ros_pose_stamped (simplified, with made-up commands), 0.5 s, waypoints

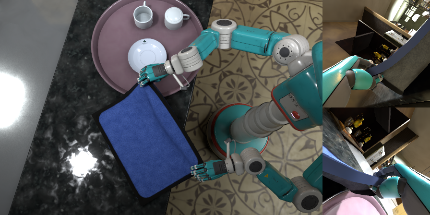R 455 -306 1116, 58 -14 -80, 78 -19 60, 1, tips 10 27 80, 14 39 83, 3 39 83, -8 33 80, -18 35 72. L 460 -7 1110, 68 -25 -69, -65 23 -73, 1, tips 10 -29 81, 14 -41 83, 2 -40 83, -8 -33 80, -19 -34 72. Camera 544 -55 1995, -11 -18 -98, -85 52 0
right_pose: {position: {x: 0.4552, y: -0.3057, z: 1.1159}, orientation: {x: 0.747, y: 0.586, z: 0.195, w: 0.245}}
right_gripper: {position: 0.0014}
right_thumb: {thumb_x: 0.0104, thumb_y: 0.0275, thumb_z: 0.0805}
right_index: {index_x: 0.0137, index_y: 0.0389, index_z: 0.0827}
right_middle: {middle_x: 0.0030, middle_y: 0.0387, middle_z: 0.0826}
right_ring: {ring_x: -0.0083, ring_y: 0.0327, ring_z: 0.0802}
right_little: {little_x: -0.0183, little_y: 0.0348, little_z: 0.0720}
left_pose: {position: {x: 0.4602, y: -0.0073, z: 1.1103}, orientation: {x: -0.529, y: 0.751, z: -0.325, w: 0.226}}
left_gripper: {position: 0.0010}
left_thumb: {thumb_x: 0.0099, thumb_y: -0.0292, thumb_z: 0.0807}
left_index: {index_x: 0.0140, index_y: -0.0406, index_z: 0.0833}
left_middle: {middle_x: 0.0020, middle_y: -0.0397, middle_z: 0.0833}
left_ring: {ring_x: -0.0080, ring_y: -0.0328, ring_z: 0.0804}
left_little: {little_x: -0.0187, little_y: -0.0340, little_z: 0.0723}

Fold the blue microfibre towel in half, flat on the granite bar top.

right_pose: {position: {x: 0.4472, y: -0.3033, z: 1.1379}, orientation: {x: 0.754, y: 0.590, z: 0.179, w: 0.228}}
right_gripper: {position: 0.0000}
right_thumb: {thumb_x: 0.0112, thumb_y: 0.0356, thumb_z: 0.0773}
right_index: {index_x: 0.0132, index_y: 0.0306, index_z: 0.0796}
right_middle: {middle_x: 0.0032, middle_y: 0.0347, middle_z: 0.0806}
right_little: {little_x: -0.0182, little_y: 0.0354, little_z: 0.0720}
left_pose: {position: {x: 0.4539, y: -0.0043, z: 1.1380}, orientation: {x: -0.534, y: 0.766, z: -0.294, w: 0.204}}
left_gripper: {position: 0.0000}
left_thumb: {thumb_x: 0.0111, thumb_y: -0.0379, thumb_z: 0.0767}
left_index: {index_x: 0.0133, index_y: -0.0309, index_z: 0.0799}
left_middle: {middle_x: 0.0026, middle_y: -0.0341, middle_z: 0.0806}
left_ring: {ring_x: -0.0080, ring_y: -0.0327, ring_z: 0.0804}
